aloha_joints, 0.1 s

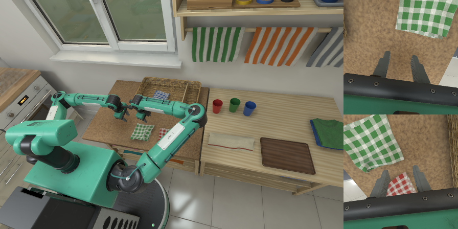R joints 101 34 -102 116 88 -79 3, 516 -100 138, 13 1 -99, 97 -19 13, 47. L joints 88 29 -88 117 81 -91 -4, 498 59 131, 13 -1 -99, -99 2 -13, 42. Torso joints 542. Base. Camera -34 -526 1038, 55 23 -80, 25 -96 -11
[1.531, 0.512, -1.534, 2.034, 1.416, -1.590, -0.072, 0.38, 1.762, 0.600, -1.778, 2.033, 1.533, -1.385, 0.052, 0.43, 0.542, 0.000, 0.000, 0.000]

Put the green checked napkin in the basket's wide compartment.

[1.506, 0.494, -1.547, 2.110, 1.396, -1.593, 0.014, 0.43, 1.744, 0.615, -1.788, 2.130, 1.518, -1.388, 0.028, 0.43, 0.541, 0.000, 0.000, 0.000]
